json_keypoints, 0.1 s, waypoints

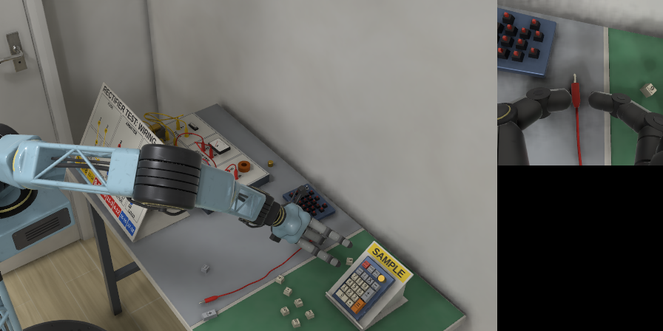R 745 -383 31, 69 -15 -71, -6 -99 16, 19, tips 0 -22 158, 30 125 157, 0 20 160, -30 125 157. Base. Camera -204 -1207 1358, 49 58 -65, 76 -64 1
{"arm": {"points": [662.1, -364.6, 116.5, 745.8, -363.7, 28.3, 743.7, -402.3, 34.5], "thumb": [0.0, -22.3, 158.0], "index": [30.3, 124.7, 156.6], "middle": [0.0, 20.1, 160.1], "ring": [-30.3, 124.5, 156.6]}, "base": [0.0, 0.0, 0.000]}

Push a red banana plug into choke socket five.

{"arm": {"points": [661.8, -364.9, 113.7, 745.6, -364.0, 25.6, 743.5, -402.6, 31.9], "thumb": [0.0, -22.2, 157.7], "middle": [0.0, 19.7, 160.0], "ring": [-30.3, 124.2, 156.8]}, "base": [0.0, 0.0, -0.001]}
